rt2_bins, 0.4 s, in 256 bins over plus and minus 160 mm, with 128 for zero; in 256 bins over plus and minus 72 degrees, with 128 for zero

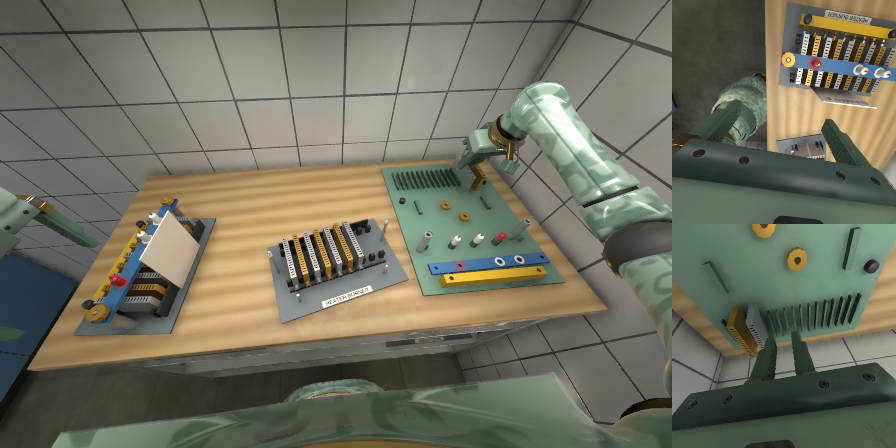R 622 -415 128, 39 2 -92, -4 100 0, 21. L 301 343 248, 1 0 -100, 98 -18 1, 110. Base. Camera 152 -7 516, 61 -6 -79, -10 -100 0

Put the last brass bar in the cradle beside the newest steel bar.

0 160 69 112 128 126 124 206 128 128 128 128 128 128 0 128 128 128
